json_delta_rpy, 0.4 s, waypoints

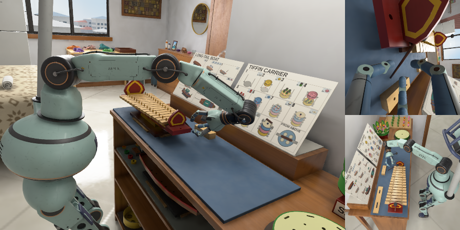R 493 -153 86, -30 81 -50, 59 57 57, 42, tips 0 -29 146, 25 14 147, -25 15 147. Base. Camera -130 -968 501, 49 80 -34, 87 -50 7

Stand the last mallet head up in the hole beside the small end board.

{"arm": {"position": {"x": -5.9, "y": 15.6, "z": -9.0}, "rotation": {"roll": 0.1, "pitch": -0.5, "yaw": -0.5}, "grip": 0.20, "thumb": {"thumb_x": 0.0, "thumb_y": 6.8, "thumb_z": 0.0}, "index": {"index_x": -6.9, "index_y": -3.7, "index_z": 0.1}, "middle": {"middle_x": 6.3, "middle_y": -3.7, "middle_z": 0.1}}, "base": {"forward": 0.0, "left": -0.2, "turn_left": 0.0}}
